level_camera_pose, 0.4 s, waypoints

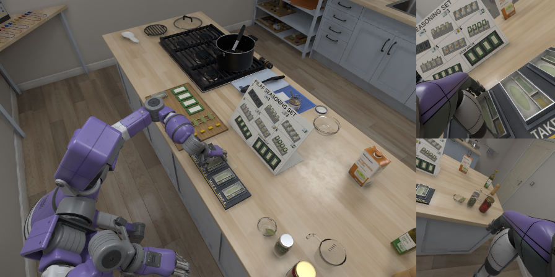R -125 783 194, 0 100 0, 100 0 0, 96, tips 15 -12 123, 21 106 124, 4 106 125, -13 107 122. L 30 1009 712, 0 100 0, -87 0 -50, 96, tips 16 13 123, 21 -106 124, 4 -106 125, -13 -107 122. Base. Camera 1953, 0 75 66, 100 0 0
R469696298500600500600500500096t500500500i500500500m500500500r500500500 L507752428500600500413500450096t500500500i500500500m500500500r500500500 B500500500

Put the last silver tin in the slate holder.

L501745438500600500413500450095t500499500r500501500
